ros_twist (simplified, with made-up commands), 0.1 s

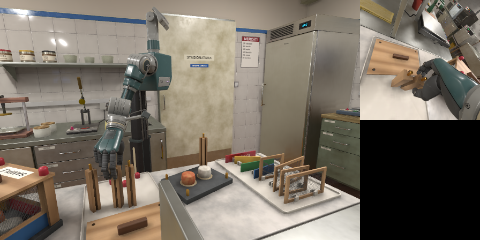R 276 -602 128, 0 0 -100, 35 -94 0, 40, tips 15 19 124, 24 74 125, 6 74 126, -10 40 66, -22 39 60. Base. Camera 717 -1018 406, -43 88 -19, 90 44 -2

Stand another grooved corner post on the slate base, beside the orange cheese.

twist: {linear: {x: -0.002, y: -0.005, z: -0.001}, angular: {x: 0.00, y: 0.00, z: 0.00}}
gripper: {position: 0.036}
thumb: {thumb_x: -0.002, thumb_y: 0.028, thumb_z: -0.007}
index: {index_x: 0.000, index_y: -0.037, index_z: -0.005}
middle: {middle_x: 0.000, middle_y: -0.042, middle_z: 0.000}
ring: {ring_x: 0.000, ring_y: 0.000, ring_z: 0.000}
little: {little_x: 0.000, little_y: 0.000, little_z: 0.000}
cmd_vel: {linear: {x: 0.000, y: 0.000}, angular: {z: 0.00}}
